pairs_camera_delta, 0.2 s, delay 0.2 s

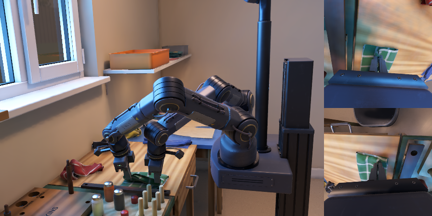R -19 276 1244, 1 83 56, -14 55 -82, 3. L -136 273 1294, 18 84 52, 5 -53 84, 4. Base. Camera 1353, -4 -97 -23

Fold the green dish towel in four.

R: position x=+0 y=+13 z=-1 rotation rx=+0.3 ry=+0.8 rz=-1.4 grip=+3 | L: position x=+0 y=+11 z=+0 rotation rx=+0.3 ry=-0.2 rz=-0.1 grip=-4 | base forward=+0 left=+0 turn_left=+0.0
